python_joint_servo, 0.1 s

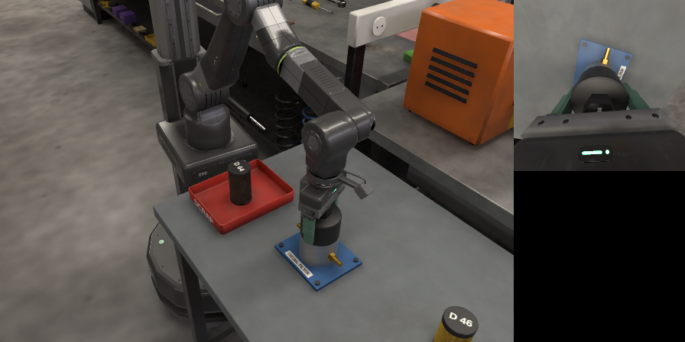R joints -7 47 60 0 73 160, 675 14 918, 0 0 -100, 45 -89 0, 83. Torso joints 382. Base. Camera 1216 -396 1592, -71 35 -62, 46 89 -2
arm.servo_j([-0.128, 0.814, 1.047, 0.001, 1.278, 2.798])
arm.gripper.move(0.083)
torso.move(0.382)
base.move(0.000, 0.000, 0.000)

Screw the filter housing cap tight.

arm.servo_j([-0.127, 0.814, 1.047, 0.000, 1.279, 2.867])
arm.gripper.move(0.110)
